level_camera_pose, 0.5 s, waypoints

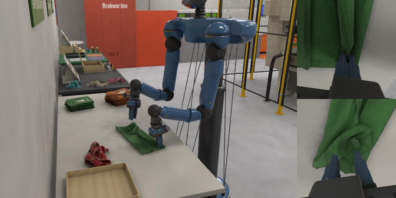R -108 695 1729, -10 99 -5, -49 -10 -86, 30. L 66 775 1496, 16 98 9, 85 -18 49, 4. Base. Camera 800, 0 31 95, 100 0 0
R473674682490599495451490414030 L517694624516598509585482549004 B500500500

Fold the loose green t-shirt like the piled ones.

R472676678492600496478494403027 L517694624516598509585482549001
